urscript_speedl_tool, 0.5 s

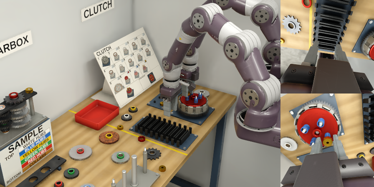R 222 902 1588, 0 100 0, -68 0 -73, 31. L 127 884 1401, 1 100 0, 54 0 84, 45. Base. Camera 1019, 0 50 87, 100 0 0

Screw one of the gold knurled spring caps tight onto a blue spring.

speedl(in_tool([0.001, 0.000, 0.000, 0.00, 0.00, -0.07]), a=5) # right
rq_move(254) # right
speedl(in_tool([0.000, 0.000, 0.000, 0.00, 0.00, 0.00]), a=5) # left
rq_move(133) # left
set_base([0.000, 0.000, 0.000])
